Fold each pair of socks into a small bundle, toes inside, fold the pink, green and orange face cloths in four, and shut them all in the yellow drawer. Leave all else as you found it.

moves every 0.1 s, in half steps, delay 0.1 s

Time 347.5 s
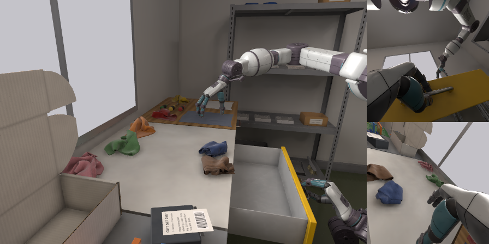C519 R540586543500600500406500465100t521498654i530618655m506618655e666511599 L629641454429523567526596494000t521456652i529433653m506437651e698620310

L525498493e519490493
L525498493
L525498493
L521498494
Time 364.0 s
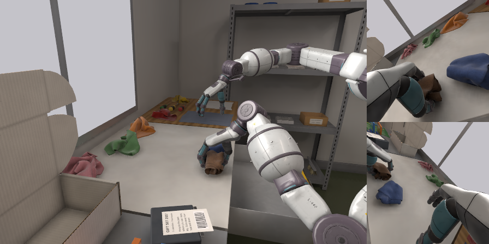C519 R540586543500600500406500465100t521498654i530618655m506618655e666511599 L535615456498600501600502492032t522465651i530415654m506410654e596612356

Lt499502501
Lt500502501
Lt500502501i500499501
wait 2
Li500501500
hold
Lt500501500
L500498500m500501501
L500492500
L500484500
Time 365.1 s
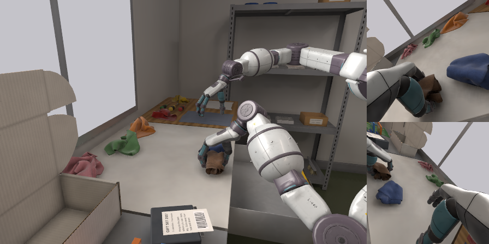C519 R540586543500600500406500465100t521498654i530618655m506618655e666511599 L535615456498600501600502492036t522470653i530414655m506412654e596612356

L500476500
L502472499
L502472499
L501474498
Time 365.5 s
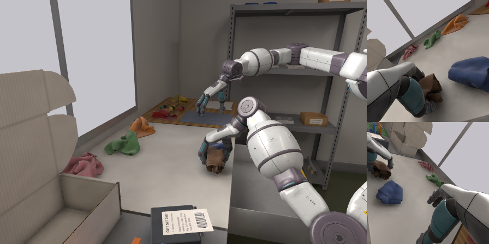C519 R540586543500600500406500465100t521498654i530618655m506618655e666511599 L535609456498600501600502492036t522470653i530414655m506413655e595610357

L503476495498502501500
L504476493498508499500e489484489
L509476487499516498500
L511476480499526498500
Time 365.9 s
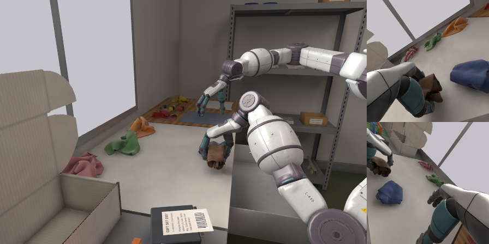C519 R540586543500600500406500465100t521498654i530618655m506618655e666511599 L536605455499600500599501489036t522470653i530414655m506413655e593608356

L516480475501534498500
L516482475501536498500
L513486480501530498500
L509492485499520498500
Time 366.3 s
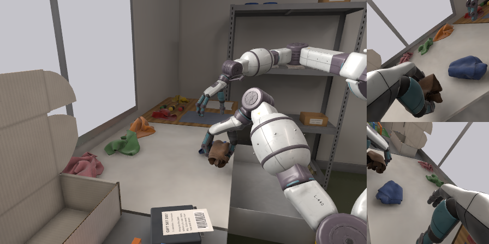C519 R540586543500600500406500465100t521498654i530618655m506618655e666511599 L539601450499600500594501467036t522470653i530414655m506413655e594605346

hold
hold
hold
hold
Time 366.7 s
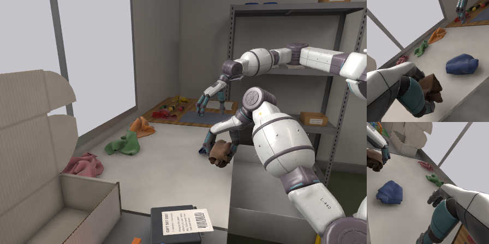C519 R540586543500600500406500465100t521498654i530618655m506618655e666511599 L540600449500600500592500462036t522470653i530414655m506413655e594605345

hold
L507500496500506500500
L516500491500514500500
L526500483500524500500
L532500479502530499500
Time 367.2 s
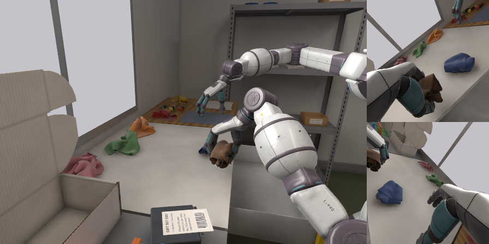C519 R540586543500600500406500465100t521498654i530618655m506618655e666511599 L543601447500600499587500451036t522470653i530414655m506413655e595604341

L535502474502532499500e521488440
L537504476502532499500
L536504474500532500500
L536504474500534500500
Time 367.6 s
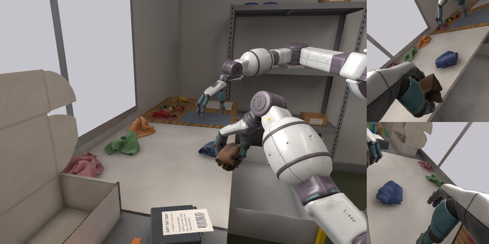C519 R540586543500600500406500465100t521498654i530618655m506618655e666511599 L549601442499600500576501435036t522470653i530414655m506413655e600602330

L536506474499534498500
L536506474501532498500
L536506474501532498500
L538508473501534498500
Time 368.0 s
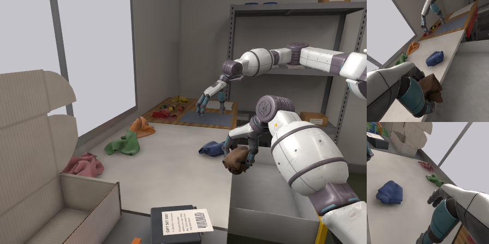C519 R540586543500600500406500465100t521498654i530618655m506618655e666511599 L557602437499600500559500420036t522470653i530414655m506413655e605599320

L538512471499534498500
L538516471500534500500
L539526469502536499500
L541534466501538498500
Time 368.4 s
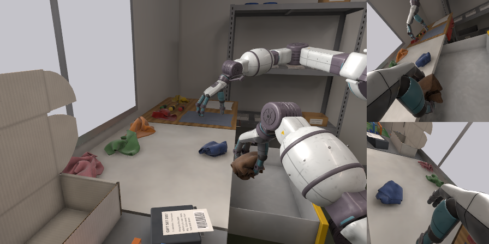C519 R540586543500600500406500465100t521498654i530618655m506618655e666511599 L565605432499600500538501408036t522470653i530414655m506413655e611596310

L541542466499536498500
L539546467499536498500
L539550469499534498500
L539550469501530498500
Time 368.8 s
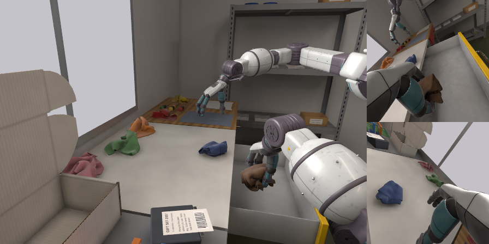C519 R540586543500600500406500465100t521498654i530618655m506618655e666511599 L573614425499600500514500401036t522470653i530414655m506413655e618593301

L538546473499524498500
L536542474499520498500
L537538478500516500500
L537538476500514500500
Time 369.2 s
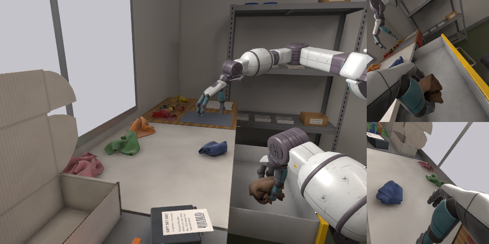C519 R540586543500600500406500465100t521498654i530618655m506618655e666511599 L580623420500600500499500400036t522470653i530414655m506413655e625591295

L537538478500512500500
L536538478499512498500
L531536484499510498500
L526536487500510500500
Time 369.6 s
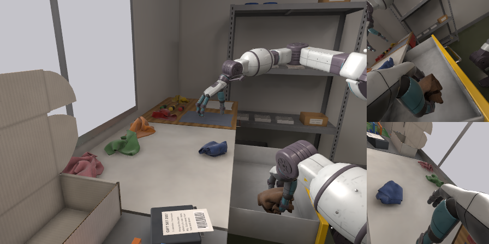C519 R540585543500600500406500465100t521498654i530618655m506618655e666511599 L588631415500600500490500400036t522470653i530414655m506413655e631589290

L521536492500508500500
L517536495500508500500
L512534497500508500500
L510532499500506500500
